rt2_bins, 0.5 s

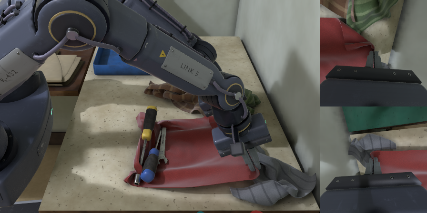R 669 -213 66, 43 -5 -90, -89 11 -44, 2. L 682 -48 55, 52 -6 -85, 85 -10 52, 2. Base. Camera 398 -712 611, 9 80 -59, 99 -11 0

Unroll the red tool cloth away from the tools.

0 128 128 128 128 129 128 164 128 128 128 128 128 128 157 128 128 128
